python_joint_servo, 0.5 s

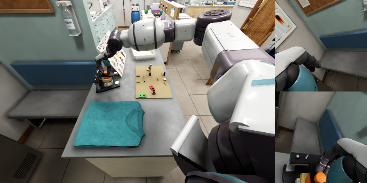R joints 123 65 -111 101 77 -44 25, 764 -362 140, 0 0 -100, 96 29 -1, 22, tips 21 36 153, 34 78 154, 9 79 154. L joints 106 39 -45 106 61 -110 49, 720 175 466, 0 0 -100, -100 0 0, 119, tips 22 14 152, 30 -130 154, 6 -130 154. Torso joints 488. Base. Head -47 45. Camera 166 -59 574, 48 -51 -71, -73 -68 0
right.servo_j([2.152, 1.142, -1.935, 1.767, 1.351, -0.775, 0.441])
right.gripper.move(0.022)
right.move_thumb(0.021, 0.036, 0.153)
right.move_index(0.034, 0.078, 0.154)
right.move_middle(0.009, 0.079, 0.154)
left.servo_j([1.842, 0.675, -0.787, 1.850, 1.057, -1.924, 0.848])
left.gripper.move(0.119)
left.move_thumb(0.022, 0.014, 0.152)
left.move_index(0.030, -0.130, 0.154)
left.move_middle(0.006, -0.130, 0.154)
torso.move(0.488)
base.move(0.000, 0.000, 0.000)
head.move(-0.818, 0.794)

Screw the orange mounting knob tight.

right.servo_j([2.112, 1.048, -1.888, 1.860, 0.935, -1.239, 1.450])
right.gripper.move(0.007)
right.move_thumb(0.024, 0.052, 0.149)
right.move_index(0.033, 0.069, 0.152)
right.move_middle(0.009, 0.071, 0.151)
left.servo_j([1.843, 0.675, -0.787, 1.848, 1.057, -1.923, 0.846])
